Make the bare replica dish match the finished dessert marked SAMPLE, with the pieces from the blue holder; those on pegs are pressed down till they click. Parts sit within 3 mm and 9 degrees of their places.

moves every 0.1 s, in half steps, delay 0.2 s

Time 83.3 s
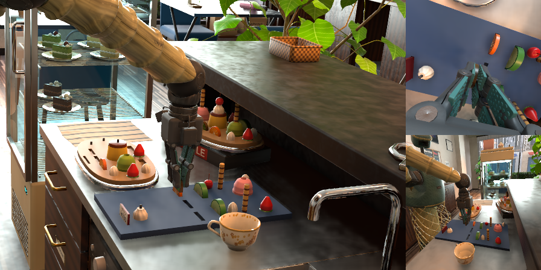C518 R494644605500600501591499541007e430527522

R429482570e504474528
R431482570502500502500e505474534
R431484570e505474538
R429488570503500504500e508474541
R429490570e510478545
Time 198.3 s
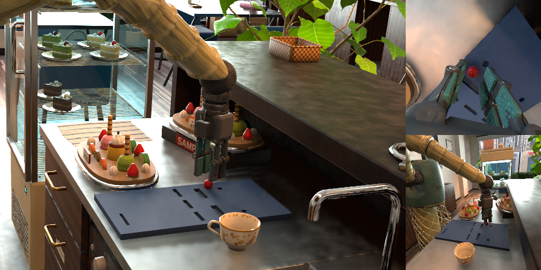C518 R517649629500600499578499438033e447529555

hold
R500510500
R500522500
R500526500
R500522500
R498514500
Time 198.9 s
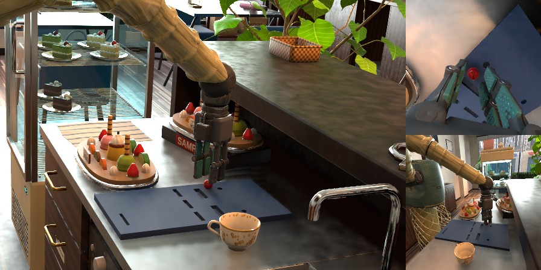C518 R517652629500600499578499438033e447530555

R498508500
hold
hold
R500500500500500500475
hold
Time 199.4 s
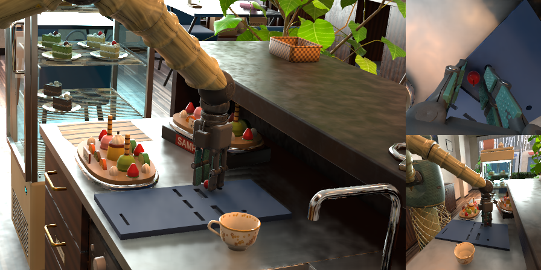C518 R517656629500600499578499438033e448532556

hold
hold
hold
hold
R498496500
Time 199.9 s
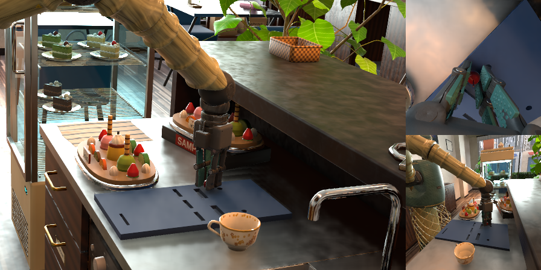C518 R517656629500600499578499438019e448532556

R496486503e497498492
R489474508
R470466516
R449458527
R430456536
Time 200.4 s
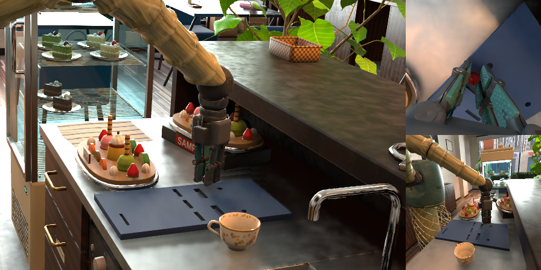C518 R515652630500600499578499438018e447531555

R421458541e476454505
R419464543e479458507
R419468543e478458513
R415468544e478458515
R415468544e478460517
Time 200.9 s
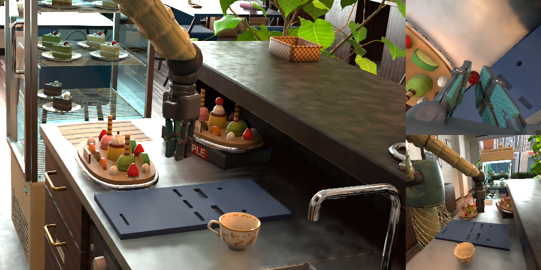C518 R495641640501600499578499438018e441518557

R415468544e477460521
R415472544e477462525
R419474543e479464527
R423478543e481468527
R434486535e485476526
